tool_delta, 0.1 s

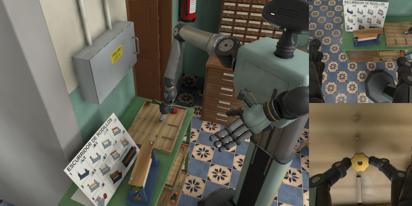R 7 1146 1241, -24 96 12, 29 -4 95, 28, tips 0 -25 145, 23 89 140, 0 21 146, -23 90 139. L 202 574 574, -67 68 31, 44 2 90, 126, tips 0 76 145, 23 -74 147, 0 -74 147, -23 -74 147. Base. Camera 1195, -2 63 77, 100 3 0

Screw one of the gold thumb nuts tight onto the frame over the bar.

R506501478500500500485t500513496i500495503m500480493r500499501 L500500500500500500500 B500500500
